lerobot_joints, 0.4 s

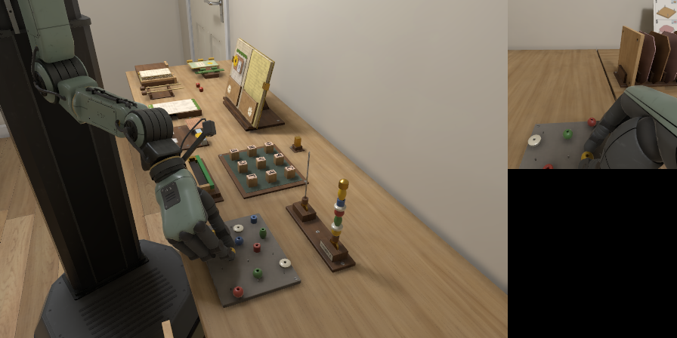R joints -7 -10 104 -12 -47 64, 573 67 40, 36 42 -83, 75 -66 0, 1, tips 19 40 148, 22 69 150, 8 53 82, -14 48 73. Torso joints 728. Camera 979 -216 528, -64 55 -54, 65 76 0
{"j1.pos": -7.4, "j2.pos": -10.1, "j3.pos": 104.0, "j4.pos": -12.4, "j5.pos": -46.9, "j6.pos": 64.4, "grip.pos": 1, "thumb_x.pos": 19.1, "thumb_y.pos": 40.4, "thumb_z.pos": 148.2, "index_x.pos": 22.1, "index_y.pos": 69.2, "index_z.pos": 150.5, "middle_x.pos": 8.3, "middle_y.pos": 52.5, "middle_z.pos": 82.0, "ring_x.pos": -13.7, "ring_y.pos": 48.2, "ring_z.pos": 73.1, "t1.pos": 727.8}

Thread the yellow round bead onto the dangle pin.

{"j1.pos": -13.5, "j2.pos": -10.2, "j3.pos": 113.1, "j4.pos": -15.8, "j5.pos": -57.0, "j6.pos": 68.6, "grip.pos": 0, "thumb_x.pos": 21.0, "thumb_y.pos": 51.5, "thumb_z.pos": 145.1, "index_x.pos": 22.9, "index_y.pos": 57.2, "index_z.pos": 146.4, "middle_x.pos": 8.3, "middle_y.pos": 53.1, "middle_z.pos": 76.8, "ring_x.pos": -13.7, "ring_y.pos": 49.7, "ring_z.pos": 69.0, "t1.pos": 727.8}
